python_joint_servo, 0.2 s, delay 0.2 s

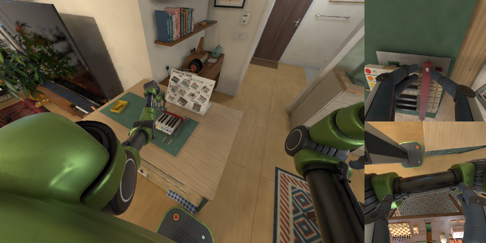R joints -3 76 130 -2 114 1, 270 -206 1447, 0 0 -100, 100 0 0, 126, tips 0 -75 146, 12 74 147, -12 74 147. L joints 34 48 53 23 -72 147, 680 567 980, -5 -8 -100, 100 1 -5, 23, tips 0 20 145, 12 -20 146, -12 -20 147. Torso joints 659. Base. Head 30 48. Camera 104 41 1663, 58 33 -75, 50 -87 0
right.servo_j([-0.053, 1.326, 2.272, -0.037, 1.988, 0.026])
right.gripper.move(0.126)
right.move_thumb(0.000, -0.075, 0.146)
right.move_index(0.012, 0.074, 0.147)
right.move_middle(-0.012, 0.074, 0.147)
left.servo_j([0.592, 0.837, 0.934, 0.410, -1.259, 2.565])
left.gripper.move(0.023)
left.move_thumb(0.000, 0.020, 0.145)
left.move_index(0.012, -0.020, 0.146)
left.move_middle(-0.012, -0.020, 0.147)
torso.move(0.659)
base.move(0.000, 0.000, 0.000)
head.move(0.523, 0.838)

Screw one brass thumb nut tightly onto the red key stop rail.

left.servo_j([0.706, 0.648, 1.319, 0.471, -1.483, 2.477])
left.gripper.move(0.026)
left.move_thumb(0.000, 0.022, 0.145)
left.move_index(0.012, -0.021, 0.146)
left.move_middle(-0.012, -0.021, 0.147)
